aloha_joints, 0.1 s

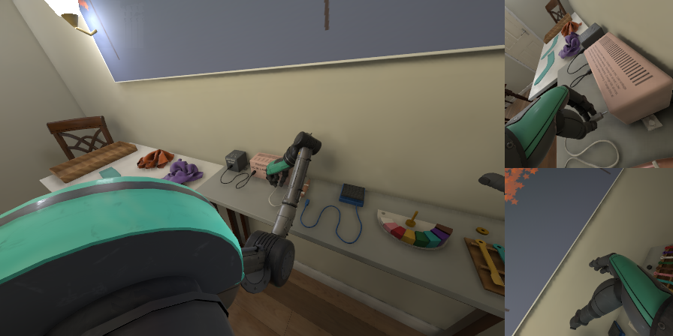R joints 23 16 -37 140 -20 -51 126, 465 24 1153, 51 85 16, 85 -52 4, 96, tips 15 -12 123, 21 106 124, 4 106 125, -13 107 122, -28 104 102. L joints 42 5 23 87 -51 -113 72, 469 493 867, 1 2 -100, 47 -88 -1, 5, tips 15 -37 125, 24 -58 126, 6 -55 126, -10 -43 56, -22 -41 51. Torso joints 230. Base. Head 56 28. Camera 115 75 1301, 43 73 -54, 82 -57 -12
[0.731, 0.092, 0.400, 1.525, -0.895, -1.979, 1.261, 0.05, 0.015, -0.037, 0.125, 0.024, -0.058, 0.126, 0.006, -0.055, 0.126, -0.010, -0.043, 0.056, -0.022, -0.041, 0.051, 0.403, 0.277, -0.650, 2.443, -0.346, -0.888, 2.206, 1.00, 0.015, -0.012, 0.123, 0.021, 0.106, 0.124, 0.004, 0.106, 0.125, -0.013, 0.107, 0.122, -0.028, 0.104, 0.102, 0.230, 0.000, 0.000, 0.000, 0.969, 0.494]

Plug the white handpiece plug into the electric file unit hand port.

[0.751, 0.101, 0.396, 1.487, -0.881, -1.950, 1.252, 0.00, 0.017, -0.060, 0.117, 0.022, -0.047, 0.122, 0.005, -0.044, 0.121, -0.010, -0.044, 0.055, -0.021, -0.041, 0.051, 0.403, 0.277, -0.650, 2.443, -0.347, -0.888, 2.207, 1.00, 0.015, -0.012, 0.123, 0.021, 0.106, 0.124, 0.004, 0.106, 0.125, -0.013, 0.107, 0.122, -0.028, 0.104, 0.102, 0.230, 0.000, 0.000, 0.000, 0.968, 0.494]
